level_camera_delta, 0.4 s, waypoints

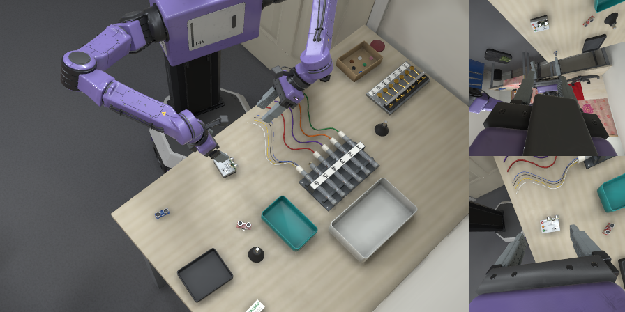R -15 1410 773, 39 89 23, 50 0 -87, 88. L 127 1294 824, -62 72 -30, 20 -23 -95, 49. Base. Camera 1580, 3 89 46, 100 -3 0

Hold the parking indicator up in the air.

R500600500 L500600501 B500500500
